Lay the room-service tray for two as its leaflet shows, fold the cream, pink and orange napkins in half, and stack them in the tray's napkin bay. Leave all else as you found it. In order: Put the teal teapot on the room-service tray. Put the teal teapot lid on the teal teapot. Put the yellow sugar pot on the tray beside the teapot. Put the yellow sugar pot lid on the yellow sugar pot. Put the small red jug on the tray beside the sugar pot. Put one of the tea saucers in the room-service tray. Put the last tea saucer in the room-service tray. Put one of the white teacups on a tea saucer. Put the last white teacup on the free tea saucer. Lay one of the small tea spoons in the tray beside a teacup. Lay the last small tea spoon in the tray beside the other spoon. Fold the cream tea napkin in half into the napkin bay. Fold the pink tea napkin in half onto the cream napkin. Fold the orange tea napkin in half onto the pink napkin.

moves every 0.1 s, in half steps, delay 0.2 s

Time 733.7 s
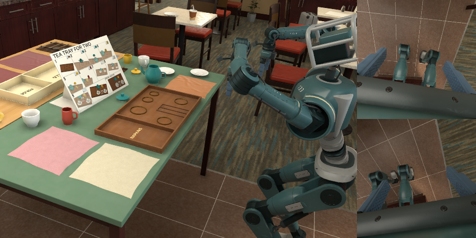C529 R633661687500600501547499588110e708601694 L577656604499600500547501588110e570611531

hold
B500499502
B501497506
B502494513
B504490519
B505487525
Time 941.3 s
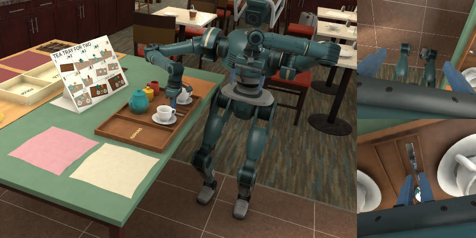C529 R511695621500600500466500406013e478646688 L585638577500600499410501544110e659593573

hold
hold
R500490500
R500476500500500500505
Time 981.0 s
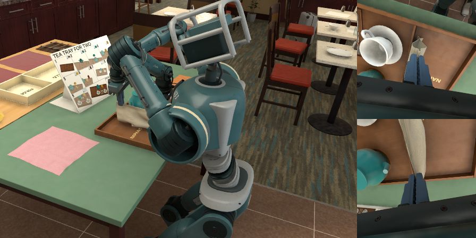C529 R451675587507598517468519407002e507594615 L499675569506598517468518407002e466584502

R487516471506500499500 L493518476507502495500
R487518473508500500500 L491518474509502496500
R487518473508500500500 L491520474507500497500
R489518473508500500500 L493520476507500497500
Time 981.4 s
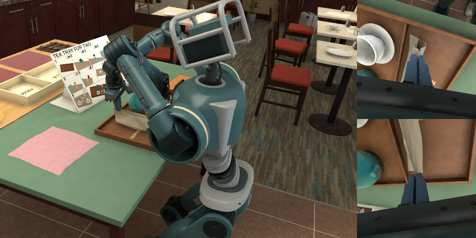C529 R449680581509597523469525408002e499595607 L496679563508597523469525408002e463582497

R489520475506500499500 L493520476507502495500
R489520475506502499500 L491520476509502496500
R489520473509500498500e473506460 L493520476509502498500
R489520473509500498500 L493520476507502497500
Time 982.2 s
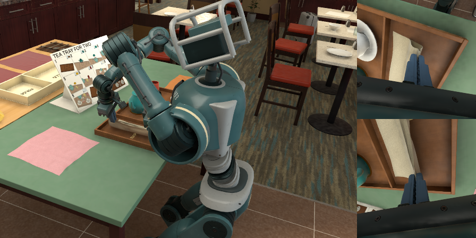C529 R445689571513593534470536412002e488600593 L493688553512593534470536412002e465578494

R492522480507500497500 L494524478507500497500e456530483
R493520484 L495520483505500497500e443540477
R494518487504500499500e488524489 L496516487
R495512493e492522498 L498512491502500498500
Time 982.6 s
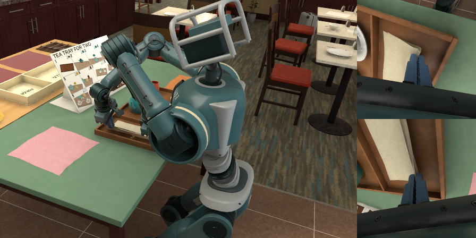C529 R444693567514592538470540413002e484603588 L491693549513592538470540413002e461581492

R497508495e496518501 L499510494e468530486
Re498510502 Le480518490
hold
R500500500
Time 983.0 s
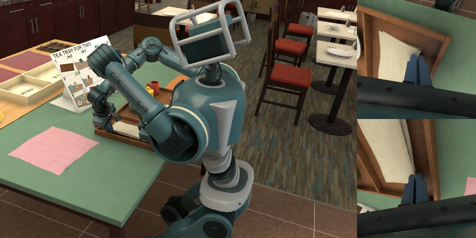C529 R443696565515591539470542414002e482608587 L490696547514591540471542414002e452588488

hold
hold
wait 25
R498500500502500500510 L502500500500500500510
R498500500502500500507 L502500500500500500507
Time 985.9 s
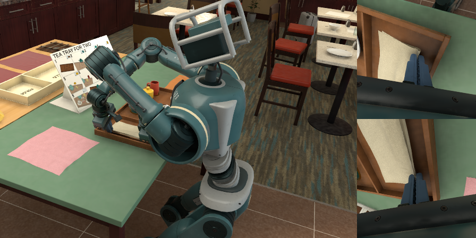C529 R443696565515591539470542414002e482608587 L491696547514591540471542414002e452589488

hold
L498500500
R502500500
hold
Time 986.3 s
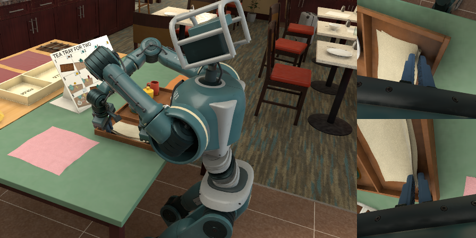C529 R443696565514591540470542415008e482608587 L491696547514591540471542414008e452589488

L500500500
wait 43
R500500500500500500506 L500500500500500500506
R500500502 L500500502
R502500502500500500510 L502498502500500500511e495506497
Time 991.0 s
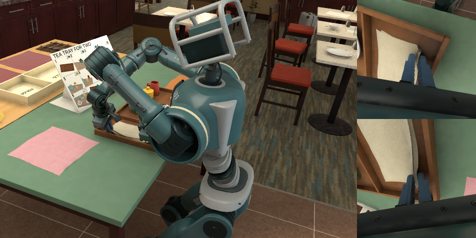C529 R443696565514591540470542414010e482608587 L491696547514591540471542414009e452589488

R501498504 L502498502e489510494
R501498504 L501498504e491510494
Le491510496
R502498502 L502498502
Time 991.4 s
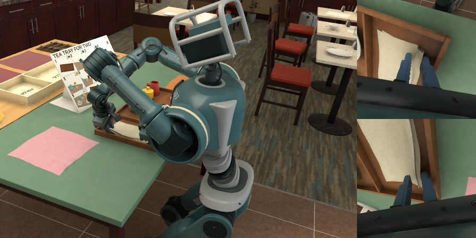C529 R443696565514591540470542414020e483608587 L491696547514591540471542414020e451590487

R498490498498500500500 L500490498498500500500e503490495
R497480493496500501500 L497480493496500501500e516472491
R494464487493500503500 L493464486493500503500e533448488
R491454482491500504503 L487454481491502504503e533440476
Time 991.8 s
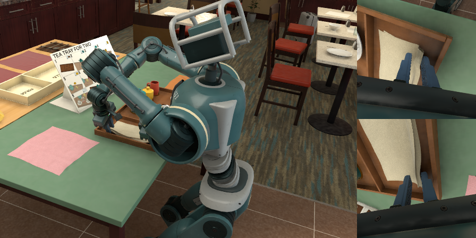C529 R443694565514591538470541414020e483607588 L491693547514591538471541414020e451588486

R481450482489504506500 L478452475491506506500e509464455
R474454487489510506500 L467458471491510506500e480494435
R474464497489520506500 L460468466489518506500e465514432
R476472506490526508500 L458478465488526508500e465522440
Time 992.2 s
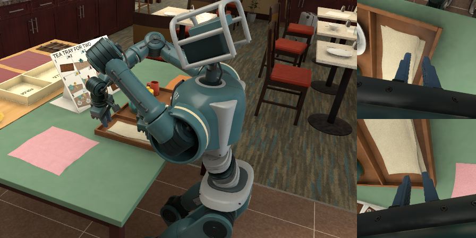C529 R439683561512594531465533412023e485602589 L486683542511594531465533412023e454580477

R476474509490528508500 L454482466490530508500e471522443
R476476509490528508503 L447482467490530508503
R474478507492528511500 L443480466490528508500
R474480507492528511503 L443480468492528511504
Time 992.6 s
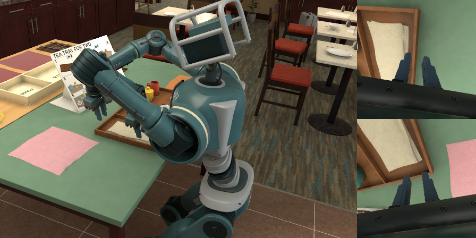C529 R434678563512597522449525418023e486601591 L477679535511597522449525418023e448584466

R474478507490528508500 L441480470492530511500
R475480505490528508500 L439480469490530510505
R477482504490528508500 L438480471490528508500
R479482502490528508500 L438478471490528508500
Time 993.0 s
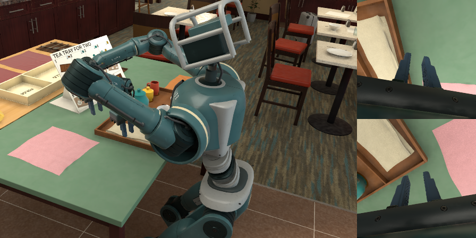C529 R428673564508599512429514431027e487601593 L463674527508599512429514432028e445588454

R479484502490528510500 L436480473490528510500
R477486502492528511503 L436480473490530510500e502498482
R478488500492528509500 L436484475492530509500e501500484
R478490496493528507500 L431486476495528507503
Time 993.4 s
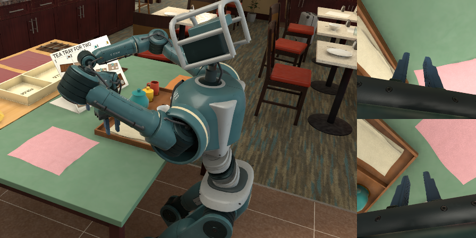C529 R424670565503600504416505446027e488601595 L451670521504600505416506445028e444589449

R476494495495530503500 L427490477497530505500
R477494493500530500500 L425492477500532502500
R477496491500530500500 L425494479500532502500
R477498491500532500500 L422498480500530502500
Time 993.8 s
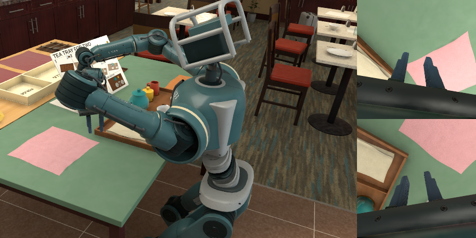C529 R418667564500600500405500468030e487601592 L433667515501600500405501469031e443592443

R477500491500532500500 L422500482500530500500
R478500487500530500503 L422500482500532500500
R478500486500530500500 L422500484500532502500
R478500486500530500500 L423500487500532502503e492516511
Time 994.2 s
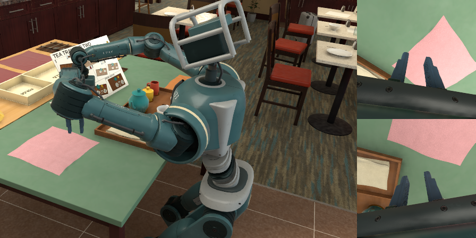C529 R414667562500600500401500489030e484603588 L418667511501600500401501488031e442597441

R476500485500530500500 L423500489500532502500e493514517
R477500481500532500500 L422498491500532502500e489518522
R478500479500532500500 L424500493502532500500e489520526
R478500479502528500500 L428500494502530500500
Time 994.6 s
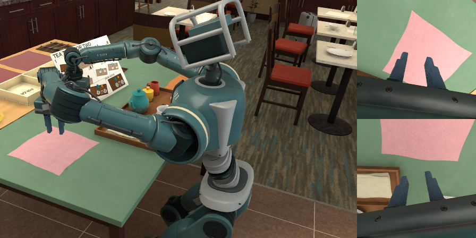C529 R409667558500600500401500513033e481606580 L401667507500600500401500512034e440601444

R479502482500524500500 L436500495500526502500
R483500484500520502500 L449500498500522502500
R488500489500516500500 L464500499500516502500
R493500493500510500500 L478500498500510502500
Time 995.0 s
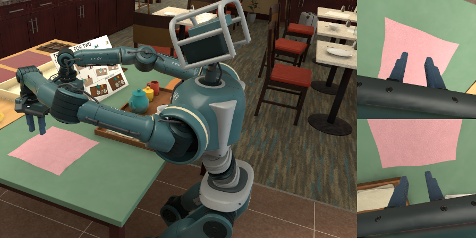C529 R404667554500600500406500534033e478613568 L385667506501600500406501535034e436606452

L490500500
hold
hold
hold
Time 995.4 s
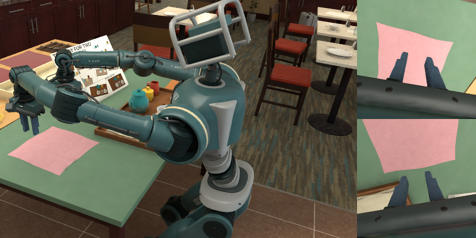C529 R403667553500600500408500539033e477615565 L382667506500600500408500539034e436607454

R498508500 L498510498
R500520502 L500522500
R500538502 L502538500
R501552504500502500500 L502550500
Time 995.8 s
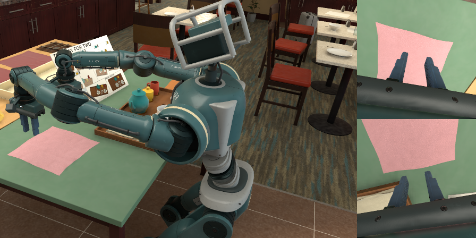C529 R403669553500600500408500538033e477615566 L382669506500600500408500539034e436608454

R502562502 L502562500
R501566504 L502566500500502500500
R501570504502502500500 L504568501
R501568504 L504568501
